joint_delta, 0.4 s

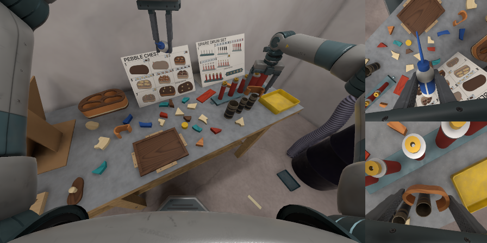R joints 97 44 -103 63 -82 85 30, 735 -436 120, 0 0 -100, -19 -98 0, 106. L joints 116 17 -92 72 -68 102 -131, 658 71 378, 0 0 -100, 15 99 0, 37. Torso joints 742. Base. Head 0 52. Camera 133 -2 580, 62 0 -79, 0 -100 0

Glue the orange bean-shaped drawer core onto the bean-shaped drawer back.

R576551510626512567290490 L500500500500500500500490 B500500500
